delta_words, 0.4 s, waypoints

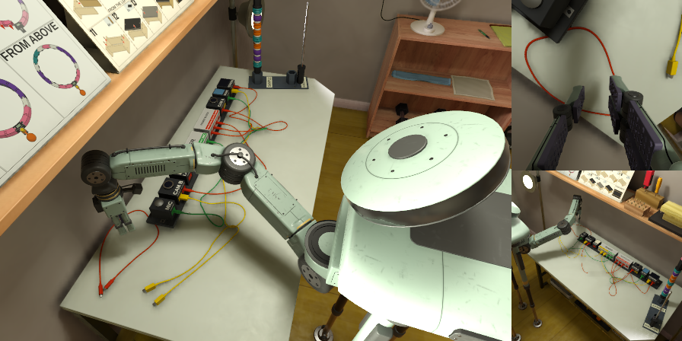R -405 839 558, -1 100 0, 45 0 -89, 30. Base. Camera 984, 0 73 68, 100 1 0

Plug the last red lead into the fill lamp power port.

R left 40 down 48 near 95 ccw 28
